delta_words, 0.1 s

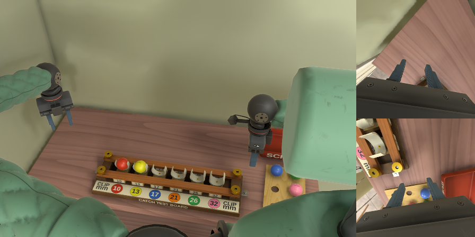R 240 916 820, 0 100 0, 20 0 98, 57. L -427 881 949, 0 100 0, 92 0 39, 50. Base. Camera 1022, -1 67 74, 100 1 0

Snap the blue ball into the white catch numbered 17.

R right 61 down 17 away 1 tipaway 0 L right 0 B500500500
